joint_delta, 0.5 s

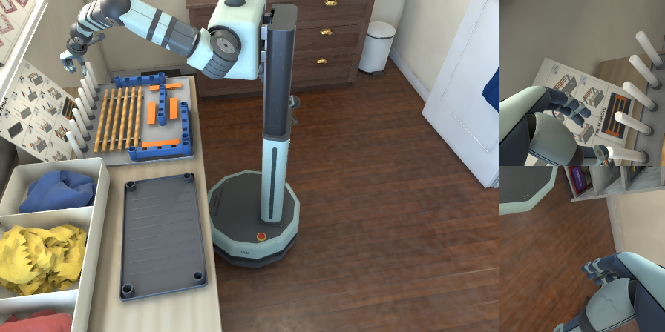R joints -10 3 4 29 36 64 6, -96 -348 557, -15 -52 -84, 96 12 -25, 81, tips 13 -10 103, 18 89 104, 3 90 105, -11 90 102. L joints 125 10 35 82 26 -8 -26, 635 91 1078, 0 1 -100, -97 26 0, 38, tips 13 -14 104, 20 -65 105, 5 -65 105, -9 -34 56. Torso joints 823. Base. Camera -170 1171 1854, 10 -67 -74, -99 -15 0

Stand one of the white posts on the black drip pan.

R500498504501505502500500 L502506499506497503498501t500500500i500500500m500500500r500500500 B532440436
